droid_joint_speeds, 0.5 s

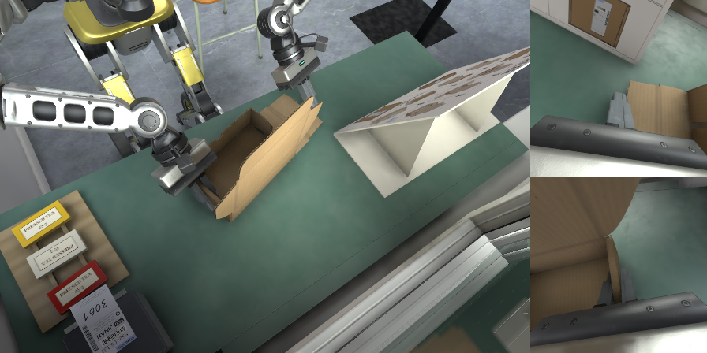R joints 104 37 -114 104 -126 50 -108, 572 -111 24, 67 17 -72, 24 -97 0, 9. L joints 108 52 -119 127 42 -74 101, 485 229 16, 69 17 -71, 25 -97 1, 0. Torso joints 219. Base. Camera 788 -218 663, -29 32 -90, 58 81 11

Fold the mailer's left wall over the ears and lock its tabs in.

[0.00, 0.00, 0.00, -0.01, 0.00, 0.00, 0.00, 1.00, -0.04, -0.11, 0.03, -0.05, 0.01, -0.03, 0.06, 1.00, -0.001, 0.000, 0.000, 0.002]
